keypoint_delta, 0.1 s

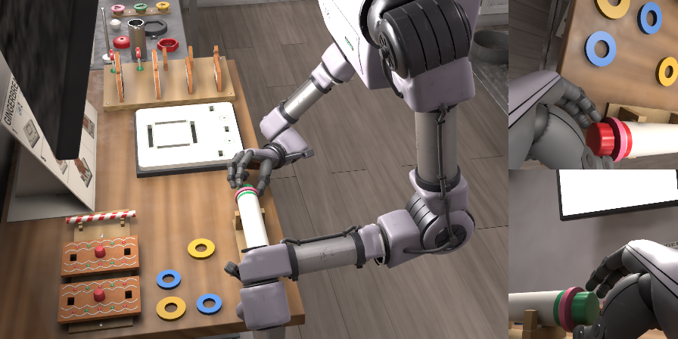R -17 1011 1239, -25 33 -91, -64 -76 -10, 43, tips 15 18 124, 23 76 125, 5 76 125, -11 40 66, -27 37 59. L 22 1011 955, 32 23 92, 45 -89 7, 43, tips 15 -18 124, 23 -76 125, 5 -76 125, -11 -40 66, -27 -37 59. Base. Camera 1926, 0 61 79, 100 0 0

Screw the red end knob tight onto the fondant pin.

R500500500497497499503504500t500501500i500500500m500499500r500500499l500500500 L500500500498504499502496500t501500500i500502500m500500501r500500500l500500500 B500500500
